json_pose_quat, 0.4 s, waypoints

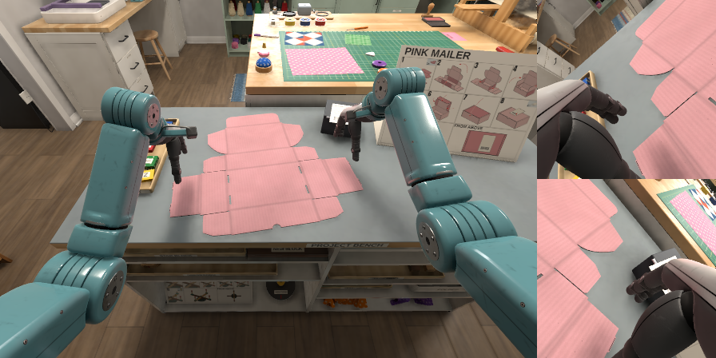R 670 -214 904, -11 -2 -99, 98 17 -11, 96, tips 15 -12 123, 21 106 124, 4 106 125. L 593 224 905, -10 -2 -99, -98 -17 10, 96, tips 15 12 123, 21 -106 124, 4 -106 125. Base. Head 0 48. Camera 158 0 1330, 67 0 -74, 0 -100 0
{"right": {"position": [0.670, -0.214, 0.904], "rotation": [0.035, -0.641, -0.766, 0.040], "gripper": 0.096, "thumb": [0.015, -0.012, 0.123], "index": [0.021, 0.106, 0.124], "middle": [0.004, 0.106, 0.125]}, "left": {"position": [0.593, 0.224, 0.905], "rotation": [0.039, 0.765, -0.642, -0.032], "gripper": 0.096, "thumb": [0.015, 0.012, 0.123], "index": [0.021, -0.106, 0.124], "middle": [0.004, -0.106, 0.125]}, "base": [0.000, 0.000, 0.000], "head": [0.000, 0.839]}

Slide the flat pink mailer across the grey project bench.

{"right": {"position": [0.681, -0.212, 0.851], "rotation": [0.036, -0.641, -0.765, 0.040]}, "left": {"position": [0.603, 0.226, 0.851], "rotation": [0.040, 0.765, -0.642, -0.033]}}
